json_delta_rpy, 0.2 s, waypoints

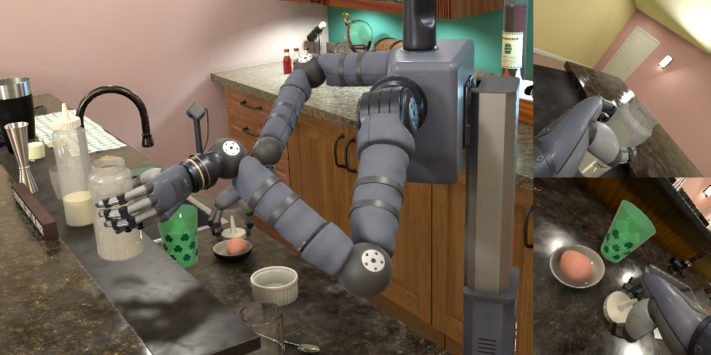R 500 68 1009, 0 -1 -100, 83 56 0, 53, tips 15 14 124, 21 83 125, 4 82 125, -12 75 121, -28 77 109. L 444 639 1325, 91 37 -19, 38 -93 1, 53, tips 15 -10 124, 20 -77 126, 4 -79 126, -13 -84 122, -27 -87 110. Camera -249 1599 1748, 37 -87 -33, -93 -37 -7

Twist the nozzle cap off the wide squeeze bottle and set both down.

{"right": {"position": {"x": -0.8, "y": -0.5, "z": -9.0}, "grip": 0.40, "thumb": {"thumb_x": 1.7, "thumb_y": 35.7, "thumb_z": -10.0}, "index": {"index_x": -0.6, "index_y": -21.1, "index_z": -3.7}, "middle": {"middle_x": 0.8, "middle_y": -13.9, "middle_z": -3.0}, "ring": {"ring_x": 0.0, "ring_y": -0.2, "ring_z": 0.0}, "little": {"little_x": 0.1, "little_y": 0.3, "little_z": 0.0}}, "left": {"position": {"x": 19.3, "y": 20.4, "z": -14.4}, "rotation": {"roll": 0.2, "pitch": -0.1, "yaw": 5.3}, "grip": 0.39, "thumb": {"thumb_x": 3.0, "thumb_y": -35.7, "thumb_z": -8.0}, "index": {"index_x": -0.1, "index_y": 19.3, "index_z": -4.5}, "middle": {"middle_x": 0.1, "middle_y": 11.3, "middle_z": -3.3}, "ring": {"ring_x": 0.7, "ring_y": 5.2, "ring_z": -0.4}, "little": {"little_x": -0.1, "little_y": -1.1, "little_z": 0.0}}}
